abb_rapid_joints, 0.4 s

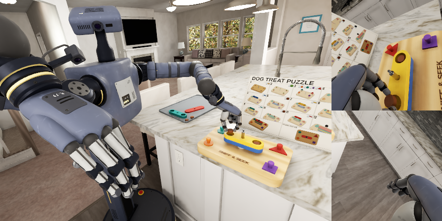R joints 45 124 -30 123 112 -58 15, 366 -440 1233, 0 0 -100, 100 0 0, 96, tips 15 -12 123, 21 106 124, 4 106 125, -13 107 122, -28 104 102. L joints 86 29 -93 105 49 -84 88, 568 78 1025, 0 0 -100, -99 -17 0, 10, tips 14 -30 125, 16 -65 125, 7 -44 70, -9 -41 61, -21 -40 56. Torso joints 761. Base. Camera 540 -584 1409, -35 85 -40, 94 34 -9
T_ROB_R: MoveAbsJ [45.4,124.1,-29.8,122.7,111.9,-57.7,14.6], vmax, fine, tool0;
T_ROB_R: g_MoveTo 96.0;
T_ROB_R: Set_thumb [14.9,-12.0,123.1];
T_ROB_R: Set_index [21.1,105.6,124.2];
T_ROB_R: Set_middle [3.9,106.3,125.3];
T_ROB_R: Set_ring [-12.5,106.7,121.6];
T_ROB_R: Set_little [-28.2,104.4,102.2];
T_ROB_L: MoveAbsJ [86.2,29.5,-92.6,104.8,48.6,-84.3,88.4], vmax, fine, tool0;
T_ROB_L: g_MoveTo 9.5;
T_ROB_L: Set_thumb [14.1,-29.8,124.8];
T_ROB_L: Set_index [15.7,-65.2,125.0];
T_ROB_L: Set_middle [6.6,-43.6,69.5];
T_ROB_L: Set_ring [-9.5,-41.4,61.4];
T_ROB_L: Set_little [-21.2,-40.3,55.6];
Set_torso [761.1];
Set_base [0.0,0.0,0.0];

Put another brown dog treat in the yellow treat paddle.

T_ROB_R: MoveAbsJ [45.5,124.1,-29.9,122.7,112.0,-57.6,14.5], vmax, fine, tool0;
T_ROB_L: MoveAbsJ [85.2,29.5,-93.1,104.6,47.5,-83.7,88.7], vmax, fine, tool0;
T_ROB_L: g_MoveTo 12.0;
T_ROB_L: Set_thumb [14.4,-27.5,124.7];
T_ROB_L: Set_index [15.7,-67.2,125.1];
T_ROB_L: Set_middle [6.5,-43.6,69.4];
T_ROB_L: Set_ring [-9.5,-41.5,61.3];
T_ROB_L: Set_little [-20.9,-40.3,55.4];
Set_base [-0.1,0.0,0.0];
